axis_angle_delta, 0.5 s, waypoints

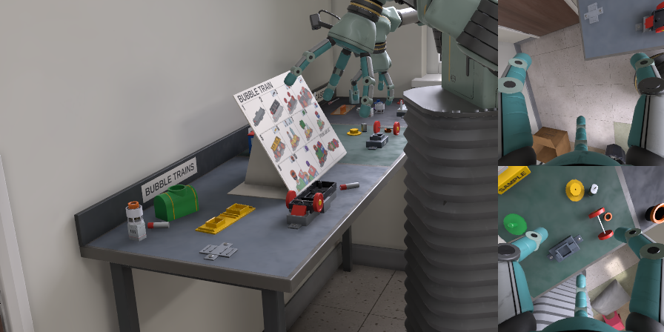R 174 -549 151, -2 -26 -97, -100 1 2, 104, tips 0 -61 147, 52 30 147, -52 30 147. L 457 300 332, 46 9 -88, -16 -97 -19, 142, tips 0 82 147, 71 -41 147, -71 -41 147. Base. Camera 643 1477 566, -3 -96 -29, -100 5 -7

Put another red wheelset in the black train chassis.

right position: -6.3 -8.1 -2.7; rotation: -0.56 0.77 -0.31 18.3; gripper: 10.5; thumb: 0.0 0.0 0.0; index: 0.0 0.0 0.0; middle: -0.1 0.0 0.0
left position: 0.1 0.0 -0.1; rotation: -0.28 0.96 0.09 0.1
base: 0.0 0.0 0.0
